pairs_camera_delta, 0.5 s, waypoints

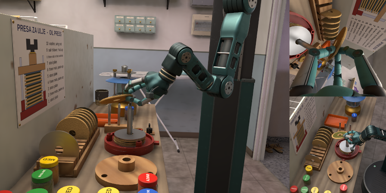R -61 -10 918, -86 28 43, -23 -96 16, 5, tips 0 -16 152, 7 4 150, -7 4 149. Base. Camera 374, 4 -98 -20

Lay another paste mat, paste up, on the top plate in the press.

position x=+54 y=+6 z=+35 rotation rx=+15.2 ry=-4.1 rz=+4.5 grip=-5 thumb thumb_x=+0 thumb_y=+19 thumb_z=-10 index index_x=-4 index_y=-12 index_z=-5 middle middle_x=+3 middle_y=-11 middle_z=-5 | base forward=+0 left=+0 turn_left=+0.0
